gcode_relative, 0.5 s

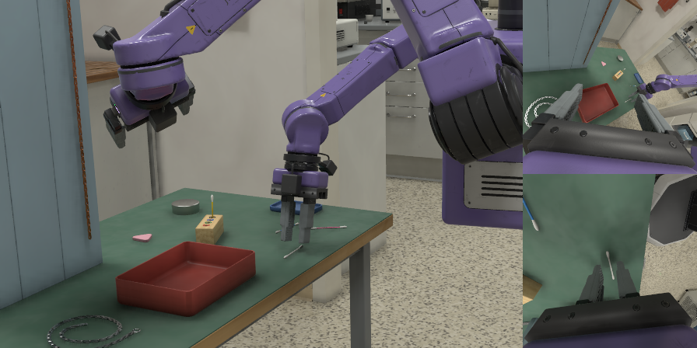R 460 -186 30, 3 25 -97, -99 14 0, 26. L 540 192 317, 44 -75 -50, -68 -64 36, 94. Camera -64 1277 534, 36 -90 -24, -93 -36 -4

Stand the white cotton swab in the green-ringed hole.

T1 G91 G1 X-0.1 Y1.0 Z-9.0
